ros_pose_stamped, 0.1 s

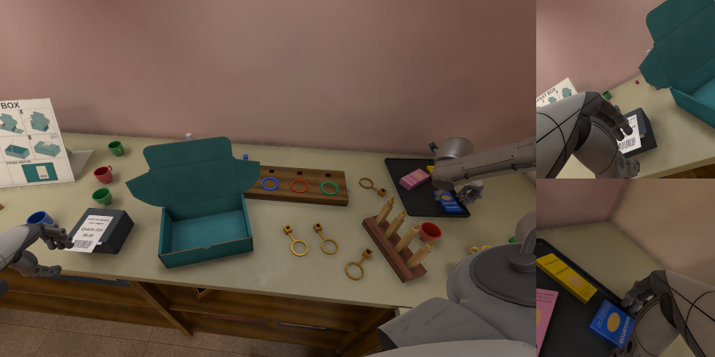R 387 -800 38, 0 0 -100, -36 -93 0, 64, tips 12 11 134, 25 91 135, 6 91 135, -12 91 132. L 530 302 169, 15 -13 -98, -95 25 -18, 36, tips 14 -25 134, 25 -76 135, 6 -77 135, -12 -77 131. Base. Head -22 46. Camera 130 -32 674, 64 -26 -72, -37 -93 0
right_pose: {position: {x: 0.3869, y: -0.8003, z: 0.0376}, orientation: {x: -0.983, y: 0.183, z: -0.001, w: 0.002}}
right_gripper: {position: 0.0636}
right_thumb: {thumb_x: 0.0120, thumb_y: 0.0108, thumb_z: 0.1342}
right_index: {index_x: 0.0249, index_y: 0.0905, index_z: 0.1352}
right_middle: {middle_x: 0.0061, middle_y: 0.0906, middle_z: 0.1351}
right_ring: {ring_x: -0.0115, ring_y: 0.0911, ring_z: 0.1316}
left_pose: {position: {x: 0.5304, y: 0.3023, z: 0.1689}, orientation: {x: -0.604, y: 0.791, z: -0.095, w: 0.021}}
left_gripper: {position: 0.0355}
left_thumb: {thumb_x: 0.0143, thumb_y: -0.0248, thumb_z: 0.1343}
left_index: {index_x: 0.0249, index_y: -0.0762, index_z: 0.1351}
left_middle: {middle_x: 0.0061, middle_y: -0.0768, middle_z: 0.1349}
left_ring: {ring_x: -0.0116, ring_y: -0.0773, ring_z: 0.1315}
base: {forward: 0.0000, left: 0.0000, turn_left: 0.000}
head: {pan: -0.384, tilt: 0.802}

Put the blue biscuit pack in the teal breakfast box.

right_pose: {position: {x: 0.3869, y: -0.7977, z: 0.0272}, orientation: {x: -0.983, y: 0.183, z: -0.003, w: 0.000}}
right_gripper: {position: 0.0638}
right_thumb: {thumb_x: 0.0122, thumb_y: 0.0107, thumb_z: 0.1343}
right_index: {index_x: 0.0248, index_y: 0.0899, index_z: 0.1352}
right_middle: {middle_x: 0.0060, middle_y: 0.0900, middle_z: 0.1351}
right_ring: {ring_x: -0.0115, ring_y: 0.0904, ring_z: 0.1316}
left_pose: {position: {x: 0.5295, y: 0.3029, z: 0.1692}, orientation: {x: -0.604, y: 0.791, z: -0.096, w: 0.021}}
left_gripper: {position: 0.0356}
left_thumb: {thumb_x: 0.0140, thumb_y: -0.0242, thumb_z: 0.1335}
left_middle: {middle_x: 0.0061, middle_y: -0.0774, middle_z: 0.1347}
base: {forward: 0.0000, left: -0.0002, turn_left: 0.000}
